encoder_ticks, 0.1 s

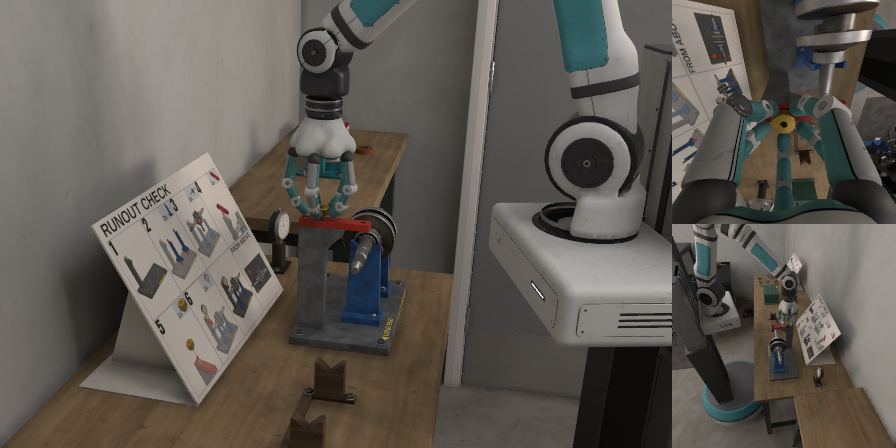R joints 31 8 124 0 48 -137, 417 -214 236, 0 0 -100, -27 96 0, 33, tips 0 -25 146, 23 -8 147, 14 20 147, -15 20 147, -24 -8 147. Torso joints 699. Base. Camera 515 1033 657, -9 -94 -34, -100 9 3
2401,2143,3455,2051,2595,493,33,0,-25,146,23,-8,147,14,20,147,-15,20,147,-24,-8,147,699,0,0,2048

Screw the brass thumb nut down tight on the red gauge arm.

2402,2144,3453,2050,2597,209,33,0,-25,146,23,-8,147,14,20,147,-15,20,147,-24,-8,147,699,0,0,2048
